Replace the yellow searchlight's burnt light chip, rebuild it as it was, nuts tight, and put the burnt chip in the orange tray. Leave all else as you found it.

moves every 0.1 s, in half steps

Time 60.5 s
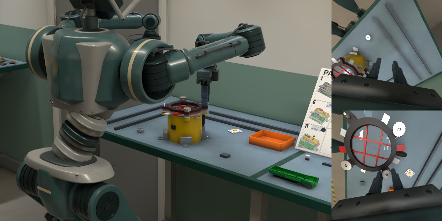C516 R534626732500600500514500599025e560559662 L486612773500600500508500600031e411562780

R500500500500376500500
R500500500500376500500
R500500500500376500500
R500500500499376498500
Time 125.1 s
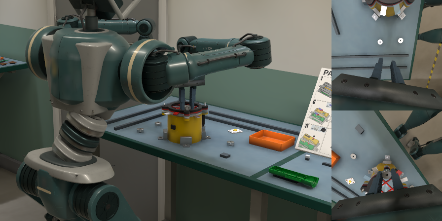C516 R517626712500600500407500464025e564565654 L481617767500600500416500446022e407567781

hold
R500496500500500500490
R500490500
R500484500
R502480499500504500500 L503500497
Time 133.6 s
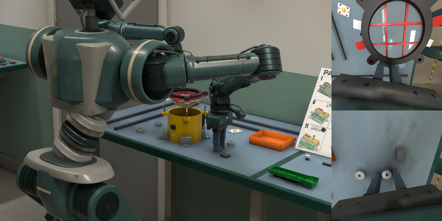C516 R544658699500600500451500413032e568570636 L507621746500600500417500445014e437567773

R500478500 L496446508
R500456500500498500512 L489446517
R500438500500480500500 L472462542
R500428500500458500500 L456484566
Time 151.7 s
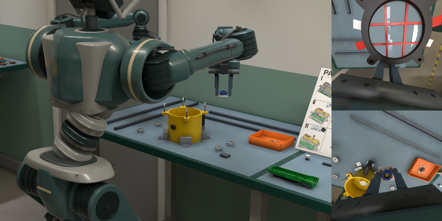C516 R551622746501600500599499488035e556562670 L475611794500600500416500445014e402566781

R392496455498414501500
R389498455501416502500e507488484
R389500455501416502500e500488494
R400504459498424501500
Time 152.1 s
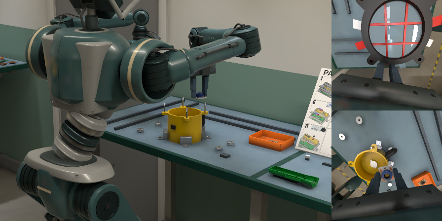C516 R526621735501600500584499555035e558560666 L475611794500600500417500445014e402566781

R419514466498438501500
R442526478498456501500
R470544489498478501500
R489556496
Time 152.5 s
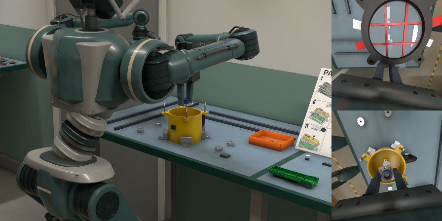C516 R515628730500600500566500575035e557562668 L475611794500600500416500445014e402566781

R499554498
R500540500
R500520500
hold
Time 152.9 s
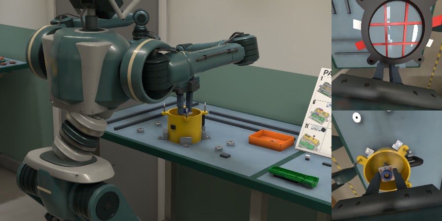C516 R515635730500600499566500575035e558566669 L475611794500600500416500445014e402566781

hold
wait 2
R500502500
R500506500
R498510501
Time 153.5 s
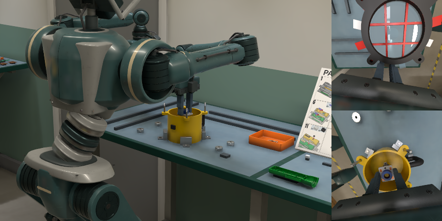C516 R515636730500600500566500575035e558567669 L475611794500600500416500445014e402566781

R500512503
R500512503
R500512500
R500512500
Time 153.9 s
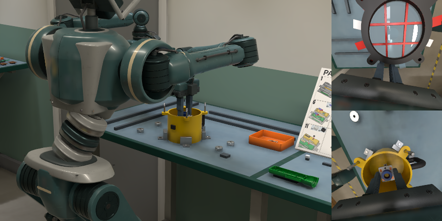C516 R515638731500600499566500575035e557568670 L475611794500600500416500445014e402566781

R500510500
R498510501
R498512501
R500512500
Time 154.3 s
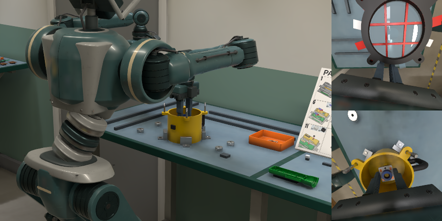C516 R515641731500600499566500575035e557569670 L475611794500600500416500445014e402566781

R502512499
R502510499
R500510500
R500498500
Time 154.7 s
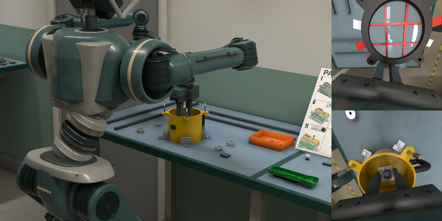C516 R515643731500600499566500575035e557570670 L475611794500600500416500445014e402566781

hold
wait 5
R500502500
R500504500
R500504500
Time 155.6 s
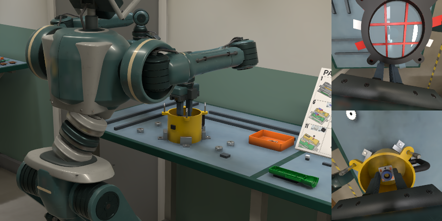C516 R515642731500600500566500575035e557570670 L475611794500600500416500445014e402566781

R500504500
hold
R500502500
R500504500
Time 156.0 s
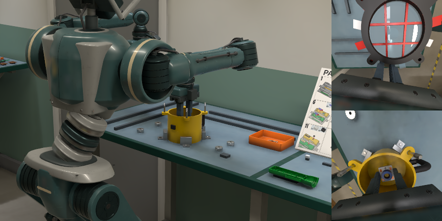C516 R515643731500600499566500575035e557571670 L475611794500600500416500445014e402566781

R500504500
R500504500
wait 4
R499502498
hold
R498502501
R500502503
hold
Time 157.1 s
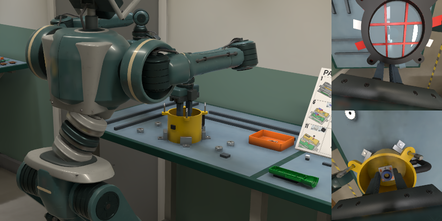C516 R515643731500600499566500575035e557571671 L475611794500600500416500445014e402566781

R501504502
R504504502
hold
R504502499
hold
R505502496
hold
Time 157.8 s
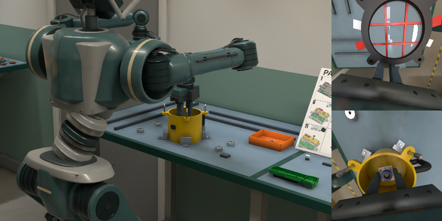C516 R515643731500600500566500575035e558571670 L475611794500600500416500445014e402566781

R500504497
R497504497
R495504497
hold
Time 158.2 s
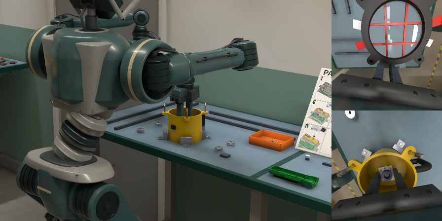C516 R515643731500600500566500575035e558571670 L475611794500600500416500445014e402566781

R494502500
R493502501
R493502504
R495504504
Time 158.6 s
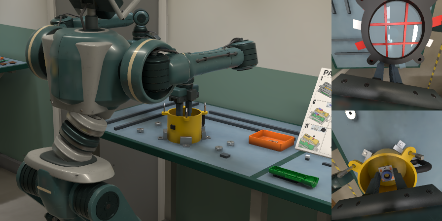C516 R515643731500600499566500575035e557571671 L475611794500600500416500445014e402566781

hold
R500502506
R502502506
hold
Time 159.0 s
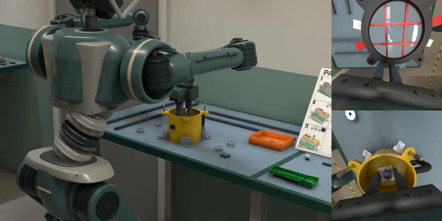C516 R515643731500600499566501575035e557571671 L475611794500600500416500445014e402566781

R504502505
R505502503
R507502502
R508502501
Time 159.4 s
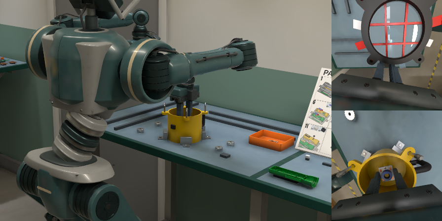C516 R515643732500600499566501575035e557571671 L475611794500600500417500445014e402566781

R507502499
R507502496502500499500
R503504495
R503504495
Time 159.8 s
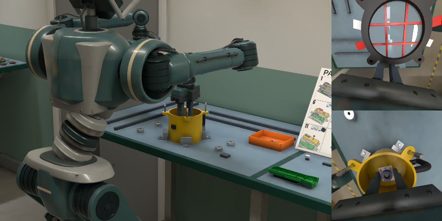C516 R516643731500600500566500575035e558571670 L475611794500600500417500445014e402566781

R504504492
R504504489
R502504490
R500502494
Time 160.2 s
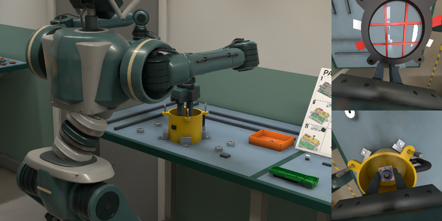C516 R516643730500600500566500575035e558571669 L475611794500600500416500445014e402566781

R500504497
R500504500499498498500
R498504501
hold
R498502501
hold
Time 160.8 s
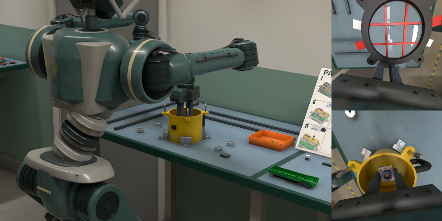C516 R516643731500600500566500575035e558571670 L475611794500600500416500445014e402566781

hold
R499504498
hold
R497502497
R495502497
hold
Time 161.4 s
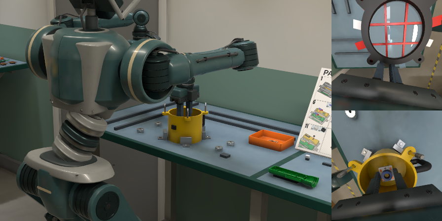C516 R515643730501600500566499576035e558571670 L475611794500600500416500445014e402566781

R493504498
hold
R493504501
R493502501
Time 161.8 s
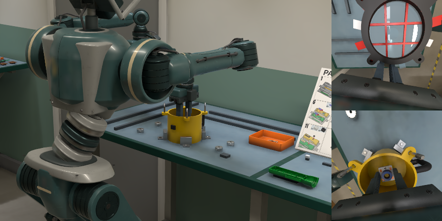C516 R515643730501600500566500575035e558571670 L475611794500600500416500445014e402566781

R494502502
R497502505
hold
R498502507
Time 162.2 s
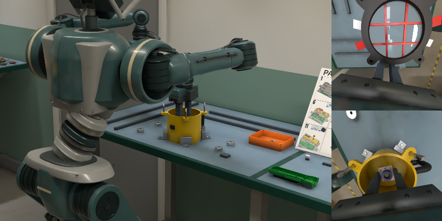C516 R514643731501600500566500575035e557571671 L475611794500600500416500445014e402566781

R499502508
R501502507
R504502505
R505502506
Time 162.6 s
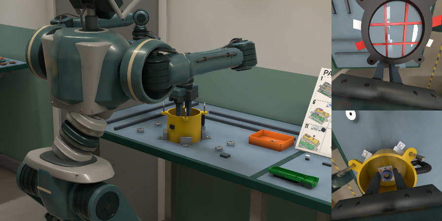C516 R515643731500600499566500575035e557571671 L475611794500600500416500445014e402566781

R507502505
R507502502
R500500500500500500500
hold
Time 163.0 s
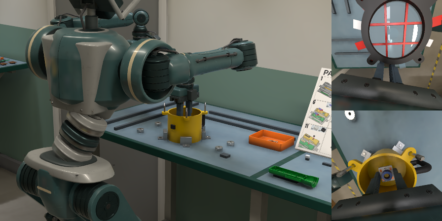C516 R515643732500600499566500575035e557571671 L475611794500600500416500445014e402566781

hold
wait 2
R498500501500500500510
R498500501500500500509
hold
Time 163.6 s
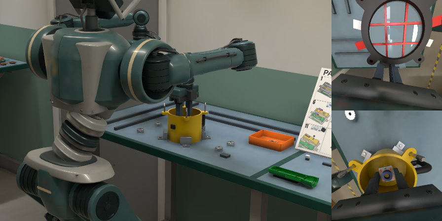C516 R515643732500600499566500575044e557571671 L475611794500600500416500445014e402566781

hold
R502498499
R500486500
R500468500
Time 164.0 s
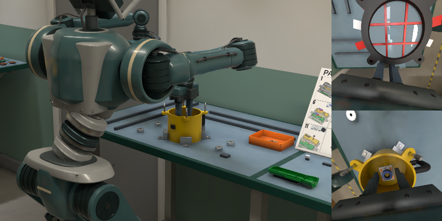C516 R515641732500600499566500575044e557571671 L475611794500600500416500445014e402566781

R500448500
R500432500500500500494
R503422497
R509422495500508500500
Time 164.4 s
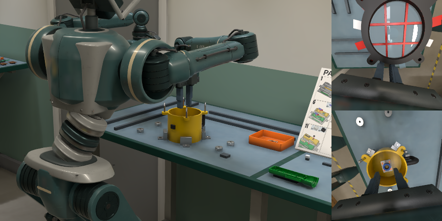C516 R515629732500600499566500575038e557564670 L475611794500600500416500445014e402566781

R522448489501538502500
R536478483501568502500 L502498496
R547496479500584500500e516488463 L510498484
R550500476500586500500e516488460 L523498468
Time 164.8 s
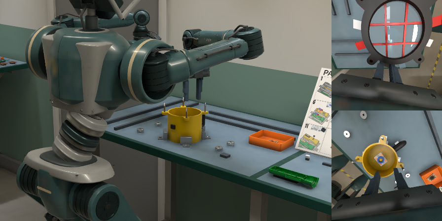C516 R523622728500600500594500535038e560560663 L477611792500600500417500445014e402566781

R549500475500588500500e517492457 L536498446
R550500476500588500500e515494459 L547500432
R552502475500588500500 L552500422
R550500476500586500500 L556498417
